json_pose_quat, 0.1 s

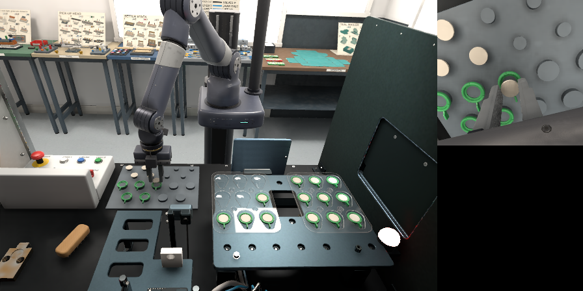R 456 -237 48, 0 0 -100, -1 100 0, 24. Base. Camera 1140 -66 646, -83 4 -56, 3 100 4
{"arm": {"position": [0.456, -0.237, 0.048], "rotation": [0.000, -0.005, 1.000, -0.001], "gripper": 0.024}, "base": [0.000, 0.000, 0.000]}

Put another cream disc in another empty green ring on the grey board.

{"arm": {"position": [0.457, -0.237, 0.046], "rotation": [0.002, -0.005, 1.000, -0.001], "gripper": 0.022}}
